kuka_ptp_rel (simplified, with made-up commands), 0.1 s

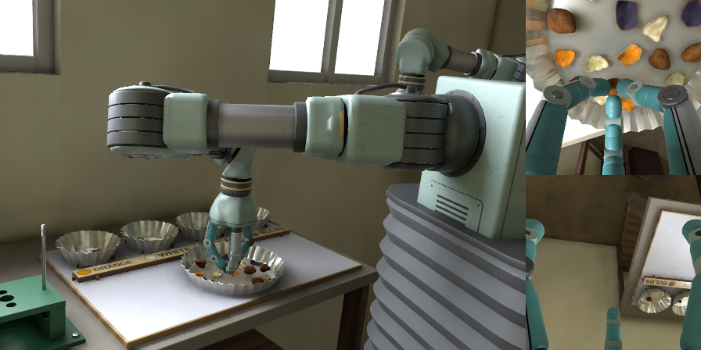R joints 103 23 -84 104 -117 121 132, 448 -64 258, 0 0 -100, 0 100 0, 142, tips 0 -82 147, 71 41 147, -71 41 147. L joints 83 78 -101 130 -131 92 -39, 334 371 48, 1 1 -100, 43 -90 0, 9, tips 0 13 145, 11 -6 145, -11 -6 145. Torso joints 346. Base. Camera -560 646 468, 91 -33 -24, -32 -94 9

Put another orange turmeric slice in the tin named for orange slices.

R: PTP_REL {A1 -0.01, A2 -0.03, A3 -0.02, A4 -0.06, A5 0.00, A6 -0.01, A7 -0.03}
L: PTP_REL {A1 0.57, A2 0.67, A3 0.76, A4 -3.84, A5 1.12, A6 0.28, A7 -2.21}
L: GRIP(0.0)
